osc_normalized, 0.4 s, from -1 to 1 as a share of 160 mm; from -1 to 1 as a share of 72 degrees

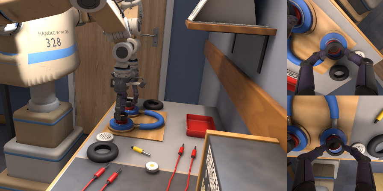R 365 -75 58, 0 0 -100, 4 -100 0, 45, tips 0 -30 145, 0 31 146. L 364 73 58, 0 0 -100, -69 72 0, 45, tips 0 31 146, 0 -31 146. Base. Camera 557 -835 419, -14 93 -34, 98 17 6

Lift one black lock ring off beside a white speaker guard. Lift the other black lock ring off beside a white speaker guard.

[-0.085, -0.262, 0.037, -0.003, 0.000, -0.564, 0.52, 0.000, 0.000, 0.000, 0.000, 0.000, 0.000, -0.041, 0.186, 0.038, -0.001, -0.002, -0.569, 0.53, 0.000, 0.000, 0.000, 0.000, 0.000, 0.000, 0.000, 0.000, 0.000]
